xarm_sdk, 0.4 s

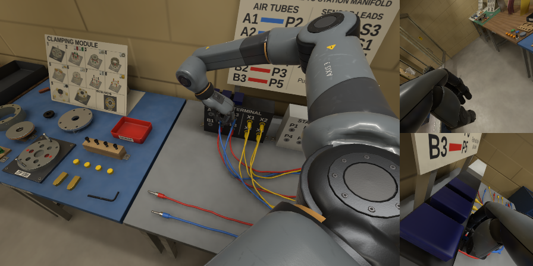R 491 -407 111, 7 -8 -99, -80 -60 -1, 7, tips 15 34 124, 24 58 125, 6 57 125, -14 42 57. L 244 526 509, 1 1 -100, -68 -73 -1, 22, tips 16 -28 124, 25 -66 124, 6 -66 124, -13 -40 66. Base. Head -35 48. Camera 112 -42 610, 55 -38 -74, -57 -82 0
right.set_servo_cartesian([491.4, -406.8, 111.1, -179.5, -6.0, -53.3])
right.set_gripper_position(60)
right.move_thumb(14.9, 34.1, 123.7)
right.move_index(24.5, 58.1, 125.5)
right.move_middle(5.6, 56.7, 124.6)
right.move_ring(-13.5, 42.3, 56.5)
left.set_servo_cartesian([244.0, 526.2, 509.1, -179.3, 0.2, -43.2])
left.set_gripper_position(194)
left.move_thumb(16.3, -27.7, 123.6)
left.move_index(25.3, -66.1, 124.4)
left.move_middle(5.6, -66.2, 124.5)
left.move_ring(-13.1, -40.2, 66.3)
base.move(0.0, 0.0, 0.0)
head.move(-34.9, 48.1)

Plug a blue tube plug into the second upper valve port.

right.set_servo_cartesian([497.0, -412.4, 109.9, -179.3, -6.4, -53.3])
right.set_gripper_position(0)
right.move_thumb(19.6, 57.6, 115.0)
right.move_index(23.5, 44.6, 120.4)
right.move_middle(5.6, 46.2, 119.7)
right.move_ring(-13.4, 42.4, 56.4)
left.set_servo_cartesian([246.3, 523.7, 509.9, -179.3, 0.3, -43.2])
left.set_gripper_position(196)
left.move_thumb(16.4, -27.5, 123.6)
left.move_index(24.8, -66.3, 124.5)
left.move_middle(5.6, -65.9, 124.6)
left.move_ring(-13.1, -39.9, 65.5)
base.move(0.1, 0.0, 0.0)
